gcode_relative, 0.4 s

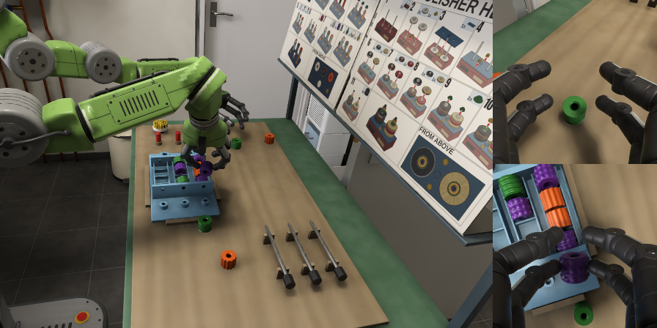R 549 -10 125, 14 40 -91, 96 -29 2, 15, tips 18 -17 145, 18 14 144, -18 20 146, -18 -22 146. L 678 237 88, 45 -79 -40, -87 -50 0, 44, tips 18 30 147, 18 -30 147, -18 -30 147, -18 30 147. Base. Camera 424 -714 582, 25 80 -54, 97 -24 9

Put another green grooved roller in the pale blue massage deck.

T1 G91 G1 X-48.0 Y51.4 Z-6.4 A-1.8 B1.0 C11.9 S15.1
